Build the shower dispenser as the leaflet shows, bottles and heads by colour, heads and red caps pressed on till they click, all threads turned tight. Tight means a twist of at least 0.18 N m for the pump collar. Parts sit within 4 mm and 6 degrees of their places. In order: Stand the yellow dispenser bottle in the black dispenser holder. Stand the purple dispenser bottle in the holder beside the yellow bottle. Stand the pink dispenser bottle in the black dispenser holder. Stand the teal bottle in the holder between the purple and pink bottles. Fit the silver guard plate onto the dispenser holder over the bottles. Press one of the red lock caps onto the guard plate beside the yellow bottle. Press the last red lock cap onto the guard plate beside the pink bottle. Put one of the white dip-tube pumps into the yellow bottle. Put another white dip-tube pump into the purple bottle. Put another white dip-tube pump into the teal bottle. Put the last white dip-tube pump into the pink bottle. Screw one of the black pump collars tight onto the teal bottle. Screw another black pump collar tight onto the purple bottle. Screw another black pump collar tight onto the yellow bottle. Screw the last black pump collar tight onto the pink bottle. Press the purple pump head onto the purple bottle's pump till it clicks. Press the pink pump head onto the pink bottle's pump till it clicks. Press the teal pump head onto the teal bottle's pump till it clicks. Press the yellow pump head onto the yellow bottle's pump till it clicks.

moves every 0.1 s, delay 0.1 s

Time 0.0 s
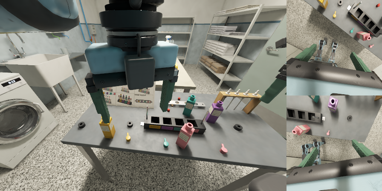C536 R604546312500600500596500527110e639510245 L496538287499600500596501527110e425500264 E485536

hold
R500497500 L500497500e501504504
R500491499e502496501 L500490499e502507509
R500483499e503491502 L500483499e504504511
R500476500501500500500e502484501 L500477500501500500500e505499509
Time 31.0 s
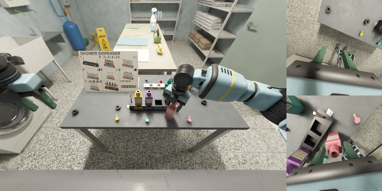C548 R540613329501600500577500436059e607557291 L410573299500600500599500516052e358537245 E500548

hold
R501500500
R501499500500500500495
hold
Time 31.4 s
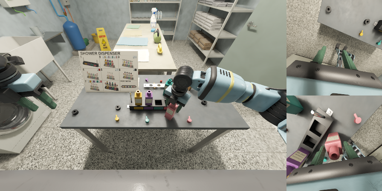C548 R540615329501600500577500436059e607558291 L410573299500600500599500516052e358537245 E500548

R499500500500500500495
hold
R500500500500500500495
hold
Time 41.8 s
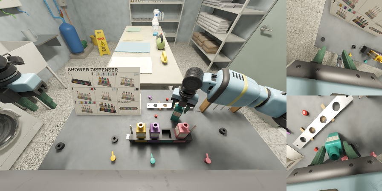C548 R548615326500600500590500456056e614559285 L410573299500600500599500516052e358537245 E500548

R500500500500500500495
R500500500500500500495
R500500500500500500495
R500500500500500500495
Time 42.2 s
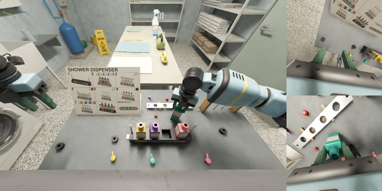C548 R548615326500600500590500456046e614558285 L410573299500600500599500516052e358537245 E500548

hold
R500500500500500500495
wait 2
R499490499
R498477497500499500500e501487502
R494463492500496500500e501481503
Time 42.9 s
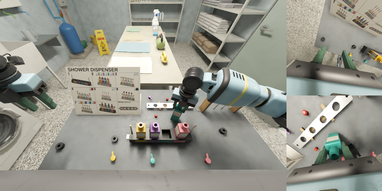C548 R548613326500600500590500456043e614558286 L410573299500600500599500516052e358537245 E500548

R490454486500493500500e499479504
R486448481500491500500e497477505
R485445478499490500500e495475506
R484445477499490500500e493465506
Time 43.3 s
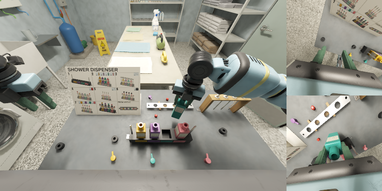C548 R544594320500600501594500465043e613549287 L410573299500600500599500516052e358537245 E500548

R482447474500489500500e490458505
R476461465500484500500e488461504
R471481459499481500500e484475507
R476509466499484500500e485498509
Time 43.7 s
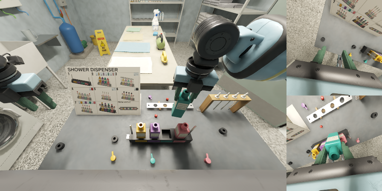C548 R536572308500600501599500484043e609533289 L410573299500600500599500516052e358537245 E500548

R484531478500490500500e492515508
R492542489499495501500e496522505
R498543497e502523501
R500540500500500500500
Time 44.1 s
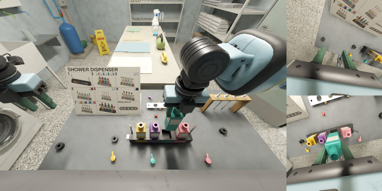C548 R528582296500600500600500501043e605536292 L410573299500600500599500516052e358537245 E500548

R500535500
R500525500
R501515501
R500507500
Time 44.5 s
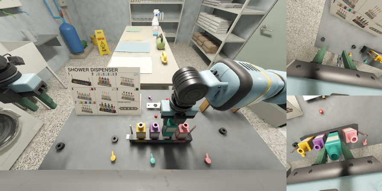C548 R528597297500600500600500501043e606544293 L410574299500600500599500516052e358537245 E500548

hold
hold
hold
hold
R501504500
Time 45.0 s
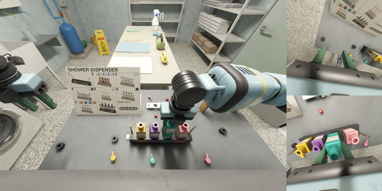C548 R528599297500600500600500501043e606545293 L410573299500600500599500516052e358537245 E500548

R502509500
R501514499
R500517499
R500519500
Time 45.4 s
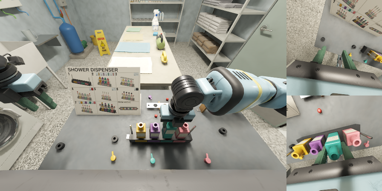C548 R529604296500600500600500501043e606548292 L410573299500600500599500516052e358537245 E500548

R500520500
R500517500
R500511500
R500505500
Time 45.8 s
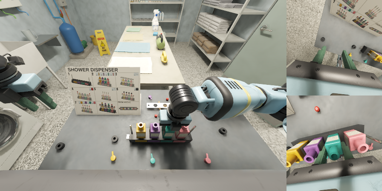C548 R529612296500600500600500501043e606552292 L410573299500600500599500516052e358537245 E500548

hold
hold
R500500500500500500510
R500500500500500500509
hold
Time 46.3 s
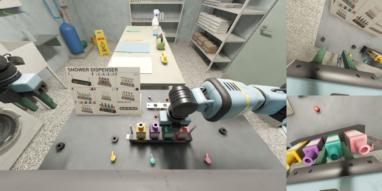C548 R529612296500600500600500501047e606553292 L410573299500600500599500516052e358537245 E500548

hold
R500498500
R500489500e500491501
R500478501500499500500e500483502
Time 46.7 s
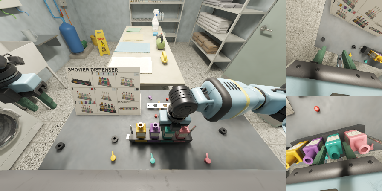C548 R529612296500600500600500501052e606553292 L410574299500600500599500516052e358537245 E500548

R501465504500496500500
R503458509500491500505
R507469524500480500500
R511489537499468500504
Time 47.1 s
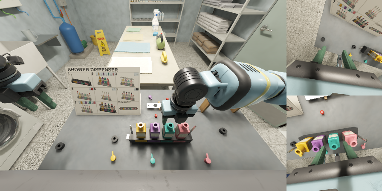C548 R530596300500600501599500512057e607544292 L410573299500600500599500516052e358537245 E500548

R513507544499462500500
R514520545500461500500
R514528545500460499500e498510501
R514532546500459499500e494510503
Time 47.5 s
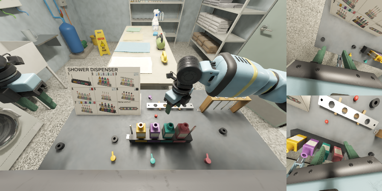C548 R535600319500600500578501563060e608546291 L410573299500600500599500516052e358537245 E500548

R513533545500460500504e491512505
R513534544500461500500e488514506
R512531540501465500500e487512506
R510524533501471500500
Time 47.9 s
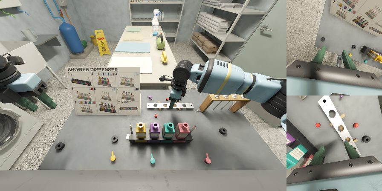C548 R541615338500600499529501596064e604551293 L410573299500600500599500516052e358537245 E500548

R507519524501478500500
R504513516501486500500
R502507509501492500503
R501503503
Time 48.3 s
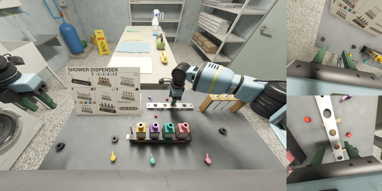C548 R543622348500600500501500600066e599554295 L410573299500600500599500516052e358537245 E500548

hold
hold
hold
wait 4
R500510500500500500495
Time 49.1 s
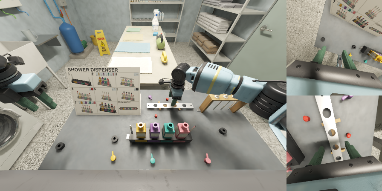C548 R543622348500600500499500600067e599555295 L410573299500600500599500516052e358537245 E500548

R500519500
R500526500500500500496
R500526500500500500494
R500521500
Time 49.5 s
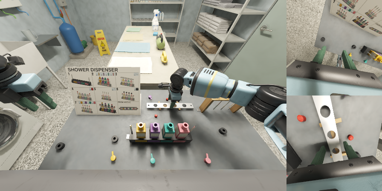C548 R543631348500600500499500600056e598558295 L410573299500600500599500516052e358537245 E500548

R501513500
R501506500
hold
hold
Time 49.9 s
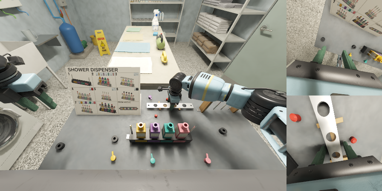C548 R544636348500600500499500600056e597562295 L410573299500600500599500516052e358537245 E500548

R500500500500500500494
hold
R500500500500500500494
hold
R500500500500500500494
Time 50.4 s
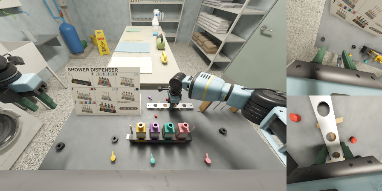C548 R544636348500600500499500600045e597562295 L410573299500600500599500516052e358537245 E500548

hold
R500500500500500500494
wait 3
R499491499
R498481497e504487501
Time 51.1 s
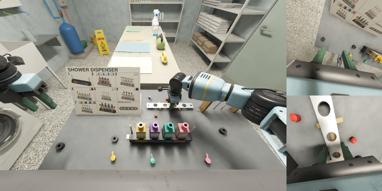C548 R544636348500600500499500600042e597562295 L410573299500600500599500516052e358537245 E500548

R495469493
R491461486
R486457479
R483458473
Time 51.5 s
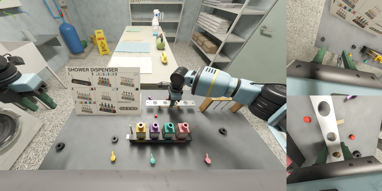C548 R541624345500600501499499600042e600555295 L410574299500600500599500516052e358537245 E500548

R481463470
R479470469e501484501
R479477468
R479483468
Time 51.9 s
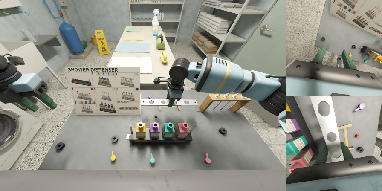C548 R533607332500600501499499600042e602548295 L410574299500600500599500516052e358537245 E500548

R479485468
R480486469
R483488473
R486490478
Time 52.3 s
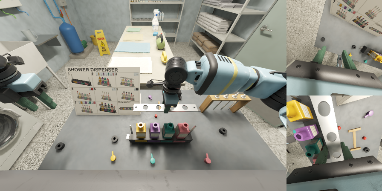C548 R525600318500600500499500600042e599545296 L410573299500600500599500516052e358537245 E500548

R490493485
R493496491
R497498495
R499499498
